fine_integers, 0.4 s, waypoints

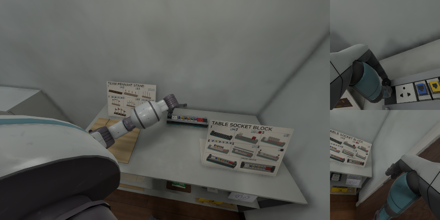R 151 -498 588, 0 0 -100, 100 0 0, 119, tips 21 -14 152, 30 130 154, 6 130 154. L 679 380 67, 1 2 -100, -73 -69 -2, 7, tips 22 -38 153, 24 -76 155, 9 -55 91. Base. Head 34 44. Camera 124 46 730, 59 40 -70, 56 -83 0
15099,-49831,58833,-22218,-22208,30,11900,2129,-1369,15188,2993,12970,15357,577,13033,15448,67890,38002,6685,-28669,12349,9,748,2169,-3765,15280,2353,-7633,15493,894,-5475,9148,0,0,0,5981,7716

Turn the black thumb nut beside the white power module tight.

15083,-49849,58831,-22219,-22209,30,11900,2124,-1353,15192,2996,12954,15362,572,13022,15453,67907,38008,6769,-27306,15136,-86,0,2445,-6565,14306,2852,-4743,14297,896,-5406,8481,0,-4,-1,5974,7716
